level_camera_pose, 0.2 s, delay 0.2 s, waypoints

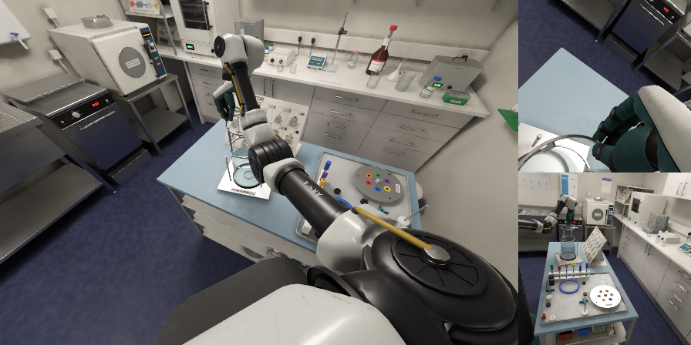R -113 361 567, 9 99 -13, -92 13 38, 0, tips 14 41 124, 20 53 125, 3 53 125, -12 46 120, -28 50 109. Base. Head -25 50. Camera 688, 0 77 64, 100 0 0
R472590392509599487408513538000t500500500i500500500m500500500r500500500l500500500 B500500500 E500500

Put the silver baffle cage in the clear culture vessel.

R472594392509599487409513539000t501525488i500486494m501494497r500498499l500501500 E501500
